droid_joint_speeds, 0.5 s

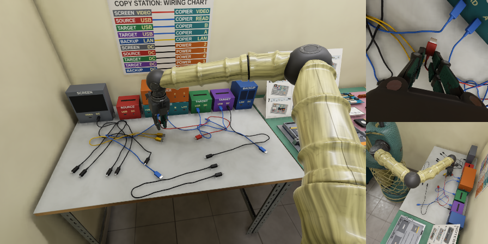R joints 106 38 68 102 -85 -72 51, 776 -127 864, 10 1 -100, 17 -99 0, 19. Torso joints 554. Base. Head -18 40. Camera 131 -27 1412, 73 -24 -64, -31 -95 0

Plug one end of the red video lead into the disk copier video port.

[-0.05, -0.26, -0.02, -0.30, 0.04, 0.00, 0.54, 0.86, 0.000, 0.000, 0.000, 0.000, 0.00, 0.00]
